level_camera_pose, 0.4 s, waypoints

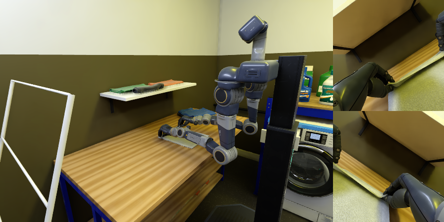R 94 523 1359, -58 77 29, -63 -64 44, 0, tips 15 42 124, 22 51 126, 4 51 126, -13 47 122, -27 49 109. L -37 525 1199, -40 76 51, 56 64 -53, 0, tips 14 -40 125, 26 -51 126, 5 -51 127, -12 -47 122, -28 -49 109. Base. Camera 1354, -1 28 96, 100 3 0
R523631590442577529437436544000t500500500i500500500m500500500r500500500l500500500 L491631550460576551556564447000t500500500i500500500m500500500r500500500l500500500 B500500500

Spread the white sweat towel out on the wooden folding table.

R524631589441575530438435544000t503529486i498481491m501490495l499500500 L492632549460576552555565448000t504470486i494513494m500511494
